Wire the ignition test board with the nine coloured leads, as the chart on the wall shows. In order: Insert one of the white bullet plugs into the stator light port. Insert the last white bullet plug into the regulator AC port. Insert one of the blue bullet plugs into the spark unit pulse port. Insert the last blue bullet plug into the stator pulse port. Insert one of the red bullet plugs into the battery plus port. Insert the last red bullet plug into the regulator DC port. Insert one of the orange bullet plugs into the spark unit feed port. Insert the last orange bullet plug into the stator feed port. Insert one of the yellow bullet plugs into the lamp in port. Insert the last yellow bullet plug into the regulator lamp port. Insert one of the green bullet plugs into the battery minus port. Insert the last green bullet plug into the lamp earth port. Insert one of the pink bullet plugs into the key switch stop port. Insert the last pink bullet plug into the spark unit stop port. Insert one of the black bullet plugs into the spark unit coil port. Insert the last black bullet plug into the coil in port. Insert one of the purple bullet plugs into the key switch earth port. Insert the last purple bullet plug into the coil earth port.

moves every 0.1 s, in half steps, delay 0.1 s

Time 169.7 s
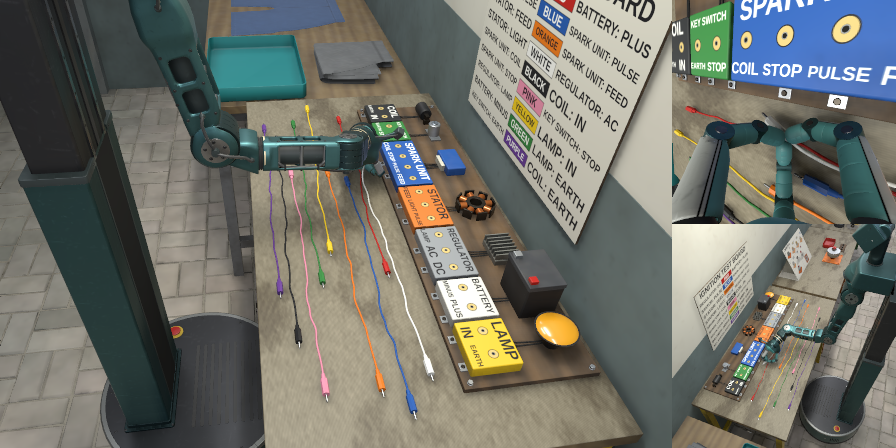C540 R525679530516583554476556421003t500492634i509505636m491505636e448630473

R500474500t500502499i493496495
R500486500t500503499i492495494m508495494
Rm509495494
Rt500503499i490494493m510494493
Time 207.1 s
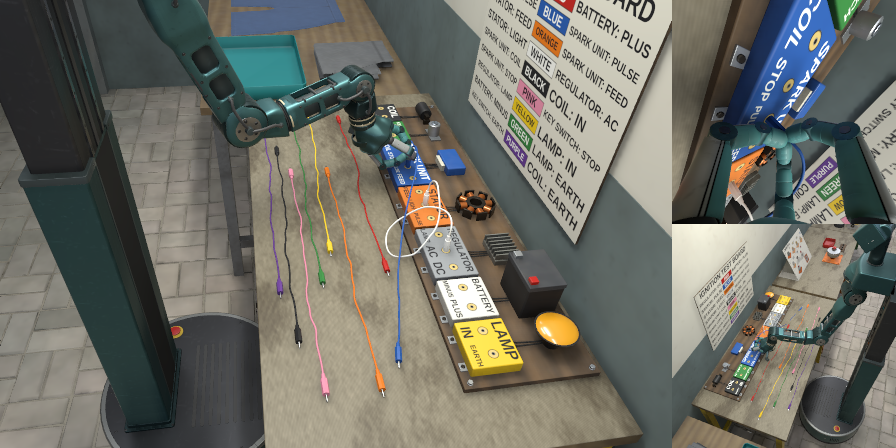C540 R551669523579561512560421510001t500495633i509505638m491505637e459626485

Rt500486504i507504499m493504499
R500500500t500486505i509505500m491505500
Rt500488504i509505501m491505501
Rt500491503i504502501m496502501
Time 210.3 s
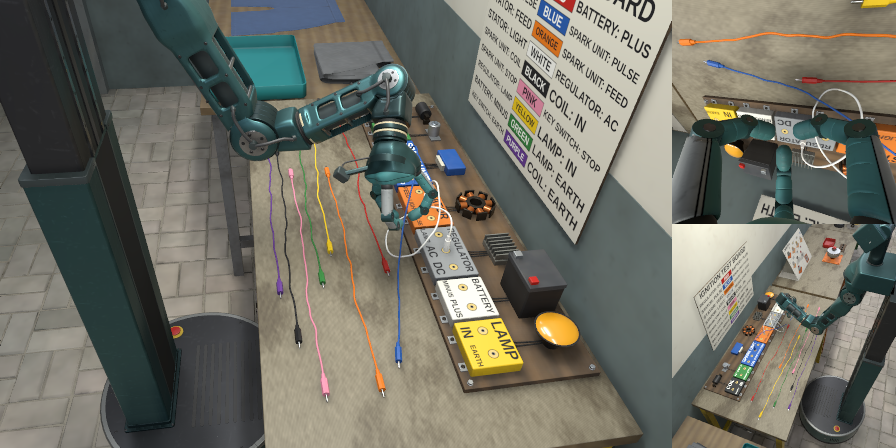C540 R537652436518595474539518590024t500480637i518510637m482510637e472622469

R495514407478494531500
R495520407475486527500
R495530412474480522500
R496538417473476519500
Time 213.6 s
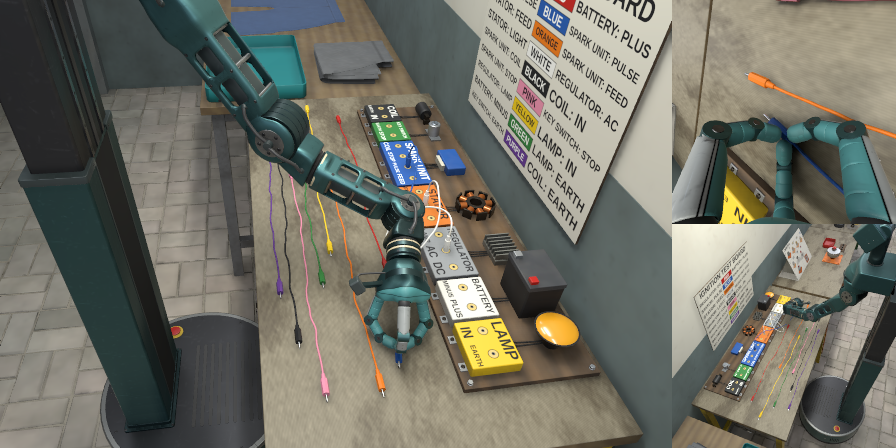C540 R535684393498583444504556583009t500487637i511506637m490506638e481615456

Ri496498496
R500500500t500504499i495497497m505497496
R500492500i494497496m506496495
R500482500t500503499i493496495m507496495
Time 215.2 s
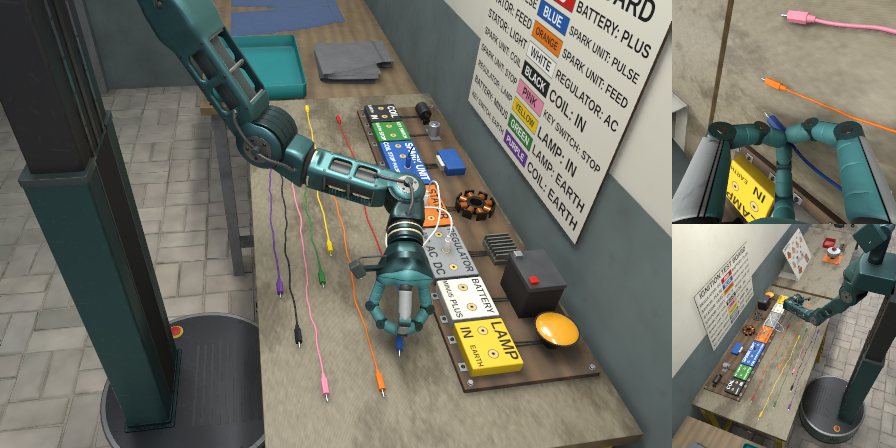C540 R534672393498584446505554584002t500494633i510506637m491505637e473620458

R454448520518508492500t500507496m516491486
R442452525521508491500t500508495i483490486m517490485
R432456530526510492500
R425456538528512491500t500508494i482490484m518489483
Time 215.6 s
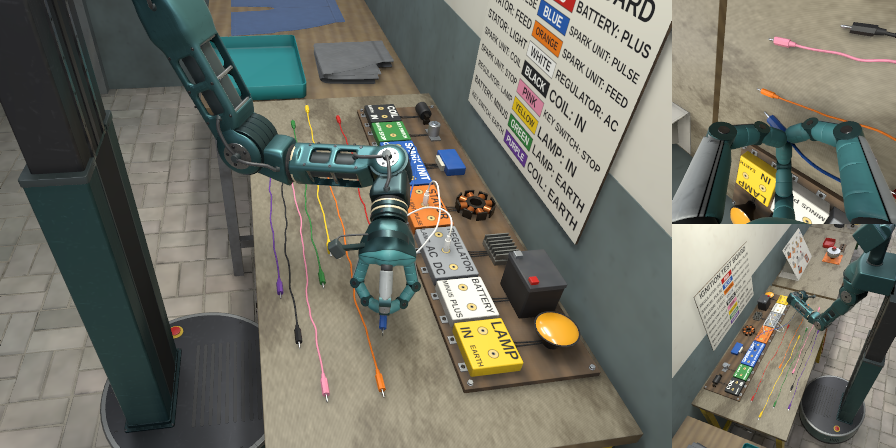C540 R524662398501591458512541590002t500494633i510506637m491505637e462625460

R431456548531514490500
R445458561533516491500
R469460574534516489500
R496464588533510482500
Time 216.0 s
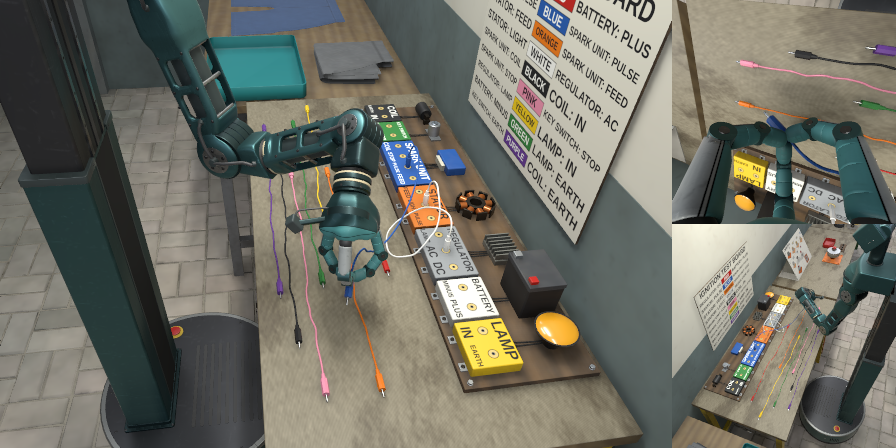C540 R511654410505598479524520595001t500495633i510505637m491505637e456627461

R518472593530504476500
R533480588526498471500
R540486578524498470500
R543490570525498468500
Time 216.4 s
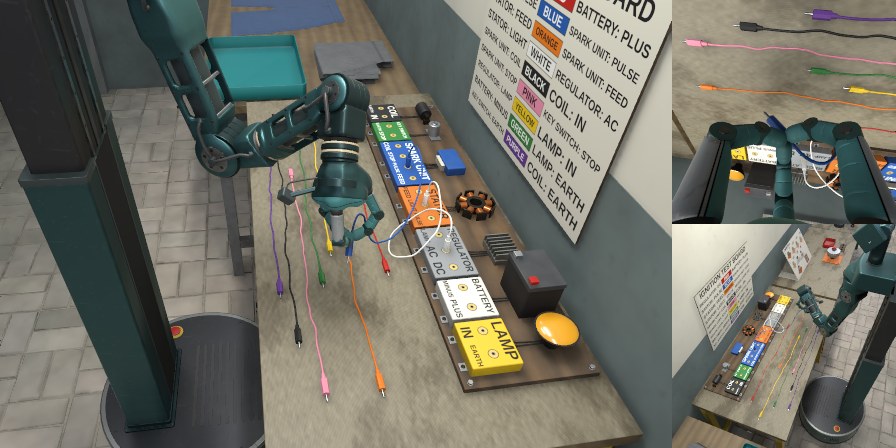C540 R515648428522597498526496596001t500495633i509505637m491505637e455628464

R544492564527500469500
R543494561530502471500
R544496560532504477500
R545500558534506480500
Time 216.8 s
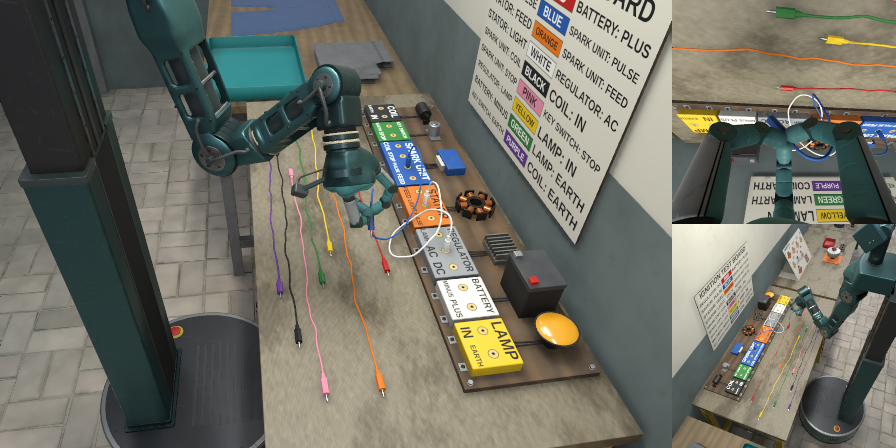C540 R525646442542589515524473593001t500495633i509505637m491505637e453628465

R548502557537508484500
R551504557538508490500
R553506556540508495500
R560510557539510499500
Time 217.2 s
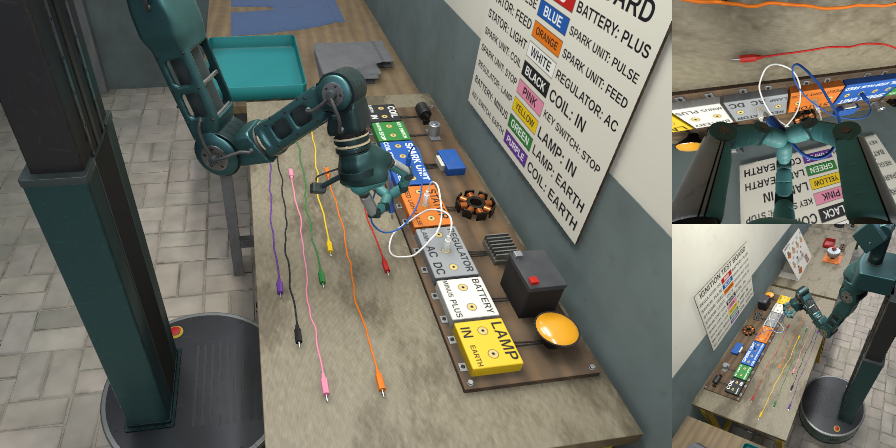C540 R535647455551579534525448582001t500495633i509505637m491505637e457627464

R562518556538512506500
R566524558536512514500
R566534554531512518500
R565546548527512518500
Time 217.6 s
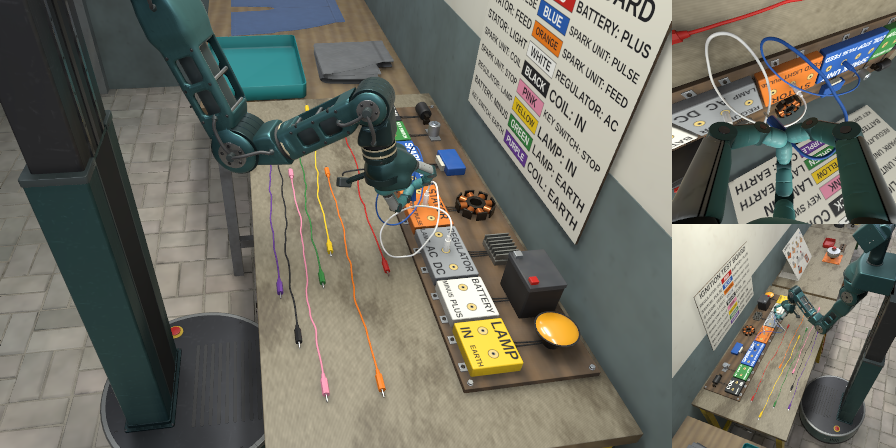C540 R548651467551570550535430563001t500495633i509505637m491505637e468623463

R553558537522510515500
R540562523515506506500
R524550511507502499500
R510526503
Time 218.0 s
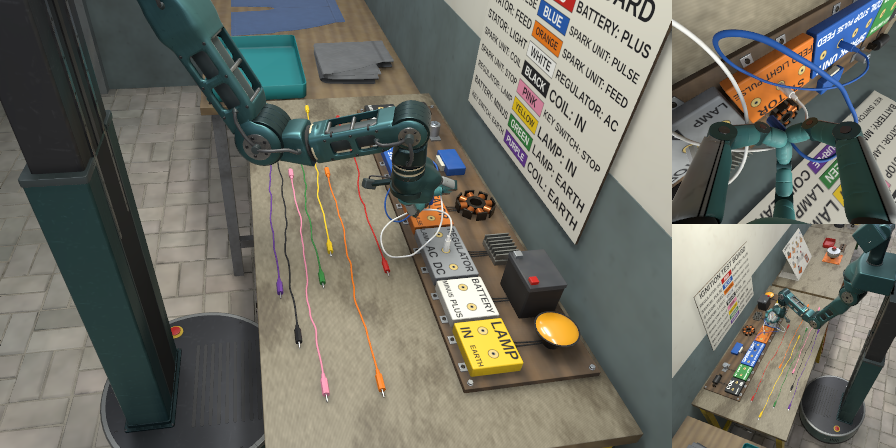C540 R559662474548567557544426550001t500495633i509505637m491505637e474620462

hold
R498502499
hold
hold
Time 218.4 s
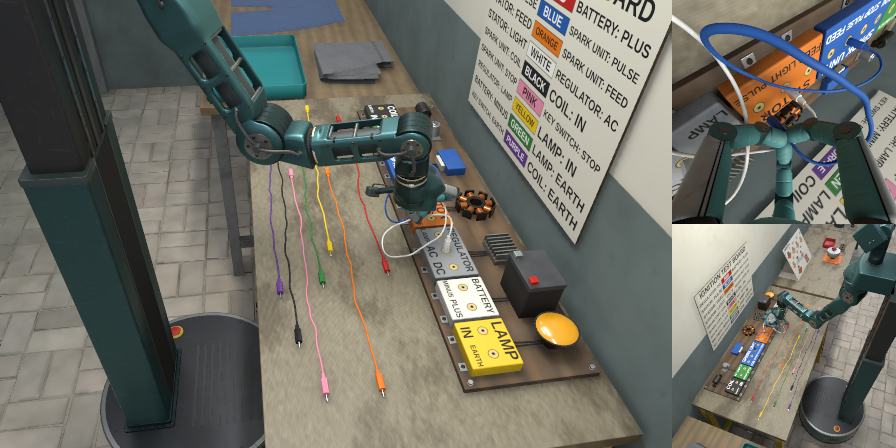C540 R559664474549566557543425550001t500495633i509505637m491505637e474620462

hold
R498502499501502498500
R499506497502502497500
R499508497502500497500
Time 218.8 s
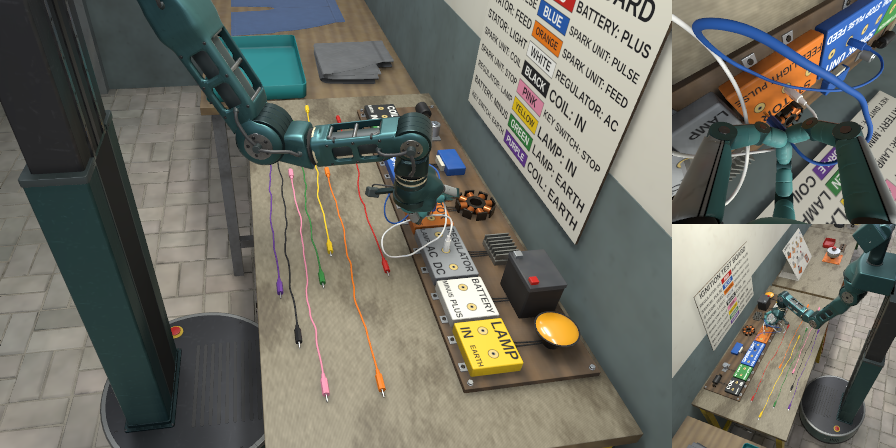C540 R559664474549566557543425550001t500495633i509505637m491505637e473621462

R500510500
R500510500
R500510500
R500510500
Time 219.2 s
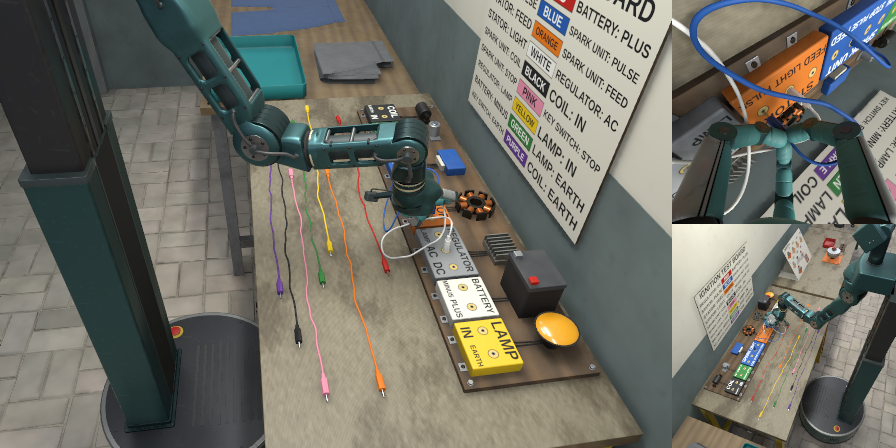C540 R559666474550565557542424549001t500495633i509505637m491505637e473621462

R498512499
R498514499499500502500
R498516499
hold
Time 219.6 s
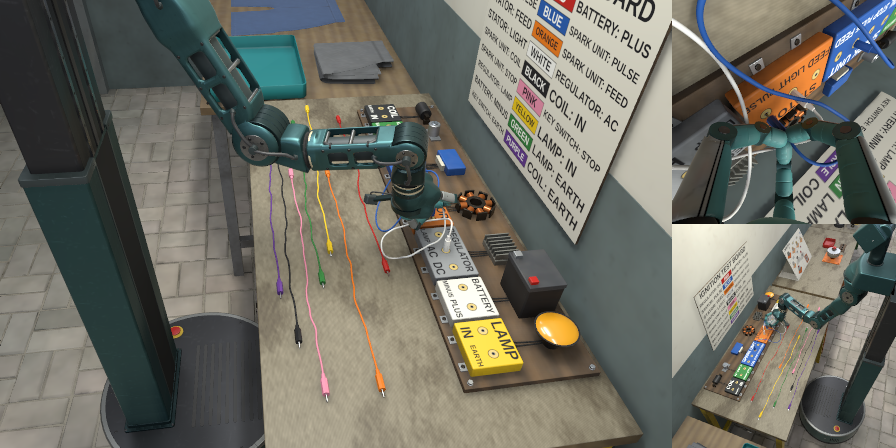C540 R559668474550565557542424550001t500495633i509505637m491505637e473621462

hold
hold
hold
hold
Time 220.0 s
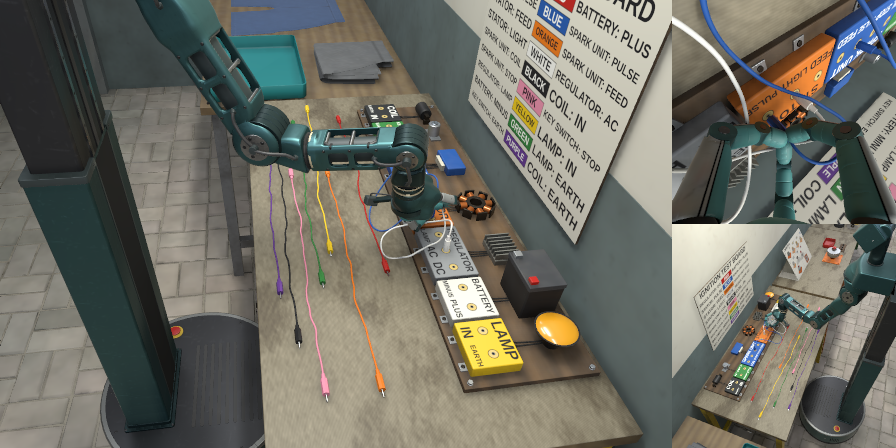C540 R559668474550565557542424550001t500495633i510505637m491505637e473621462

hold
R499512502
R497516501498500503500
R496520500
R496524500
